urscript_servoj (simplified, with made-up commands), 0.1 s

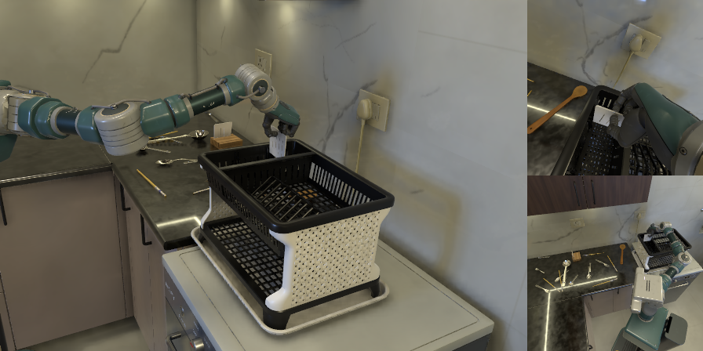R joints 73 112 -61 65 101 -64 11, 286 -769 304, 26 16 -95, 62 -78 4, 0, tips 19 37 107, 21 50 107, 7 44 64, -10 42 57, -22 41 52. Torso joints 720. Base. Camera -960 -1050 761, 88 23 -41, 27 -96 4
servoj([1.2816, 1.9548, -1.0609, 1.1370, 1.7573, -1.1093, 0.1842])
rq_move(255)
set_thumb([0.019, 0.037, 0.107])
set_index([0.021, 0.050, 0.107])
set_middle([0.007, 0.044, 0.064])
set_ring([-0.010, 0.042, 0.057])
set_little([-0.022, 0.041, 0.052])
set_torso([0.720])
set_base([0.000, 0.000, 0.0000])

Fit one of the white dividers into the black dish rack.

servoj([1.2812, 1.9628, -1.0824, 1.1559, 1.7526, -1.0899, 0.2014])
set_thumb([0.020, 0.040, 0.105])
set_index([0.021, 0.046, 0.105])
set_little([-0.021, 0.041, 0.053])
